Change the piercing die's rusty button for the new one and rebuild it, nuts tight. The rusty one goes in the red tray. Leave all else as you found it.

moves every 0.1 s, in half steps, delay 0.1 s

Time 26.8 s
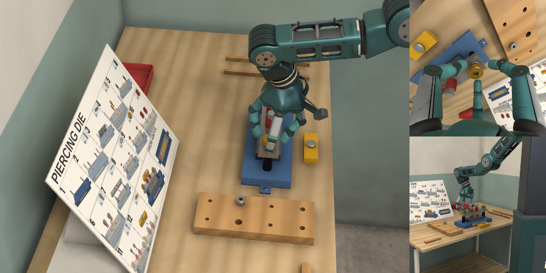C541 R535735515482598500402482500047t500468652i528516652m473516652e591655509

R500500500500624500500
R500500500500624500500
R500500500498624501500
R497500500498626501500
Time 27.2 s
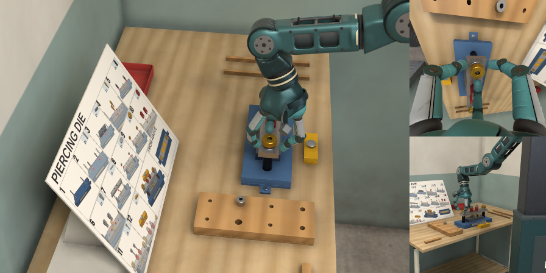C541 R536735515488598513430482569047t500468652i528516652m473516652e594657511

R498500501498624501500
R497500500498624501500
R498500501500624500500
R498502501500626500500
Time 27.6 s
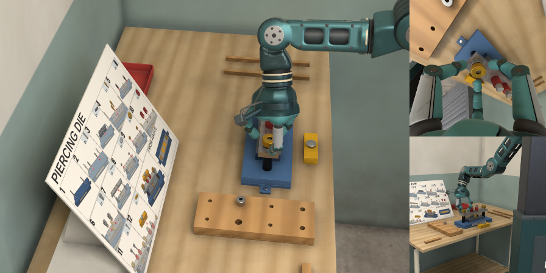C541 R535735515502598517510482598047t500468652i528516652m473516652e600663512

R500504503500626500500t500502500i498499500m502499500
R501504504501624502500t500508500i493496500m507496500
R500502503501616502500t500511500i490494500m510494500
R500502500500574503500i493496500m507496500
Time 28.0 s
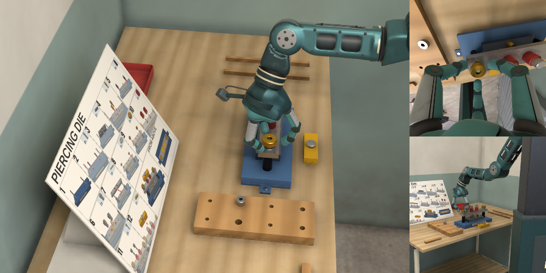C541 R535735516516598508587482546034t500475652i522513653m478512653e606667510

R500502500500530503500t500506497i491495496m509495496
Rt500514493i480489489m518489489
Rt500521489i472484482m526485483
Rt500516492i478487487m520489488
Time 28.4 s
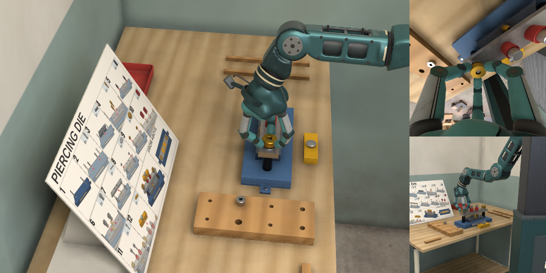C541 R535736516516599506593483534026t500479651i519511652m483510651e607668509

R500498500m519489489
R500498500502474499500t500513494i481489490m517491491
R502498499502426499500t500512495i483490491m515492492
R503498498499390498500t500511495i484490491m514492493
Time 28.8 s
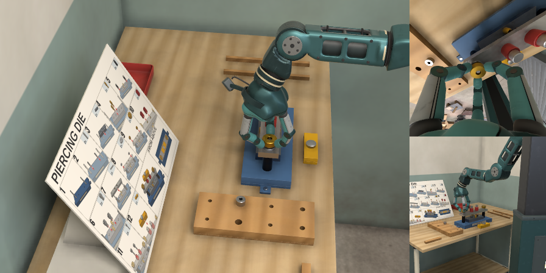C541 R535736516514598510582482554026t500478651i519511652m483510651e606667510

R502498499499376498500
R502498499500374500500t500512495i482489490m515491492
R503498500500374500500t500514494i481488489m517490490
R503498500499376498500i480488489
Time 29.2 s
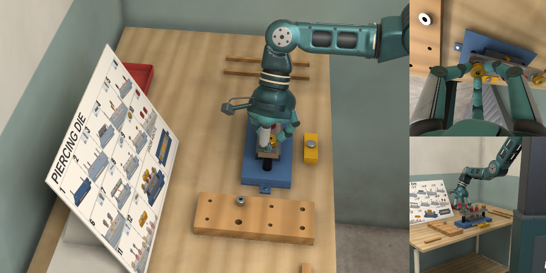C541 R536736516501598518510482598026t500479651i519511652m483510651e601663512

R502498499499376498500
R500498500500376500500i481488489
R500498500500376500500
R500498500502376499500
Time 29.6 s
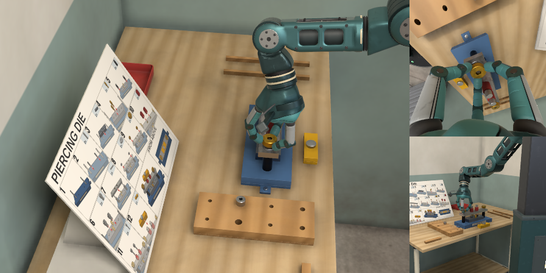C541 R536736516486598511423482562026t500479651i519511652m482510651e594657512

R500498500502374499500
R499498498502374499500t500513494i481488489m517491491
R499498498500374500500
R499498498501374502500
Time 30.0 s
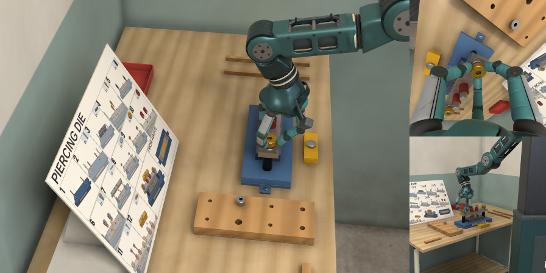C541 R536736516483598497402483490026t500479651i519511652m482510651e591654510

R499498498501374502500
R499498498503376500500
R498498497501374502500
R499498496501374502500
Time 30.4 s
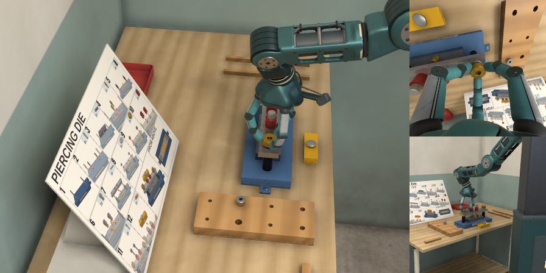C541 R535736517491598485446482418026t500479651i519511652m482510651e595658507

R499498496501372502500
R499500496501374502500
R501500494500374503500
R502498496500374503500t500506497i490494495m509495496
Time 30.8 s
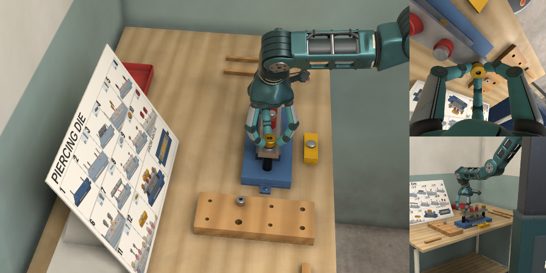C541 R535735516508598484541482411026t500478651i519511652m482510651e602664506

R502500496500374503500t500501500i499500500m500500501
R502498496500426503500t500499500i501500500m499500500
R503498498500522503500t500499500i502501500m499501500
R503498498500596503500t500499499m498501499
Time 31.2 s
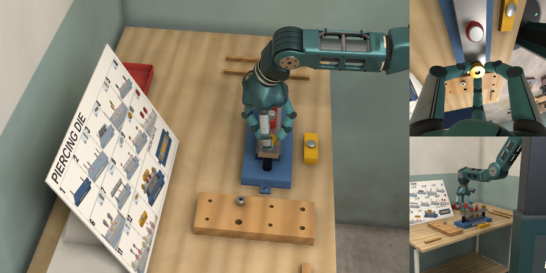C541 R536735516513598487568482429031t500475652i520512652m481511652e605666506

R502498499501622502500t500500499i503502500
R500498497501626502500t500495499i506503500m493504500
R500498497500626500500t500494500
R502498499500626500500t500493501
